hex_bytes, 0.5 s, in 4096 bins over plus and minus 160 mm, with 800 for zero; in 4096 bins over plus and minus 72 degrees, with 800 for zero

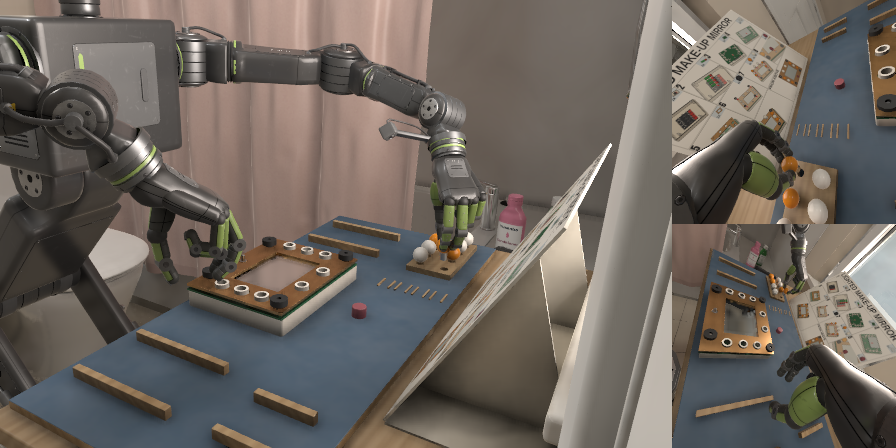R -159 285 609, -1 100 0, 91 1 42, 37, tips 15 21 124, 24 73 125, 6 73 125, -10 40 66, -21 39 59. L 195 345 886, 1 100 0, -18 0 98, 16, tips 14 -32 124, 24 -63 125, 6 -63 125, -10 -40 59, -21 -39 53. Base. Camera 423, 1 34 94, 100 -3 0

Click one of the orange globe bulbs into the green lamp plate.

8038007FD8008008009CF800800800800800800800800800800800800800800800D446ED70180C7878C2FCB8008008008008008008008008007F57EC7E87FA7ED7E6800800800
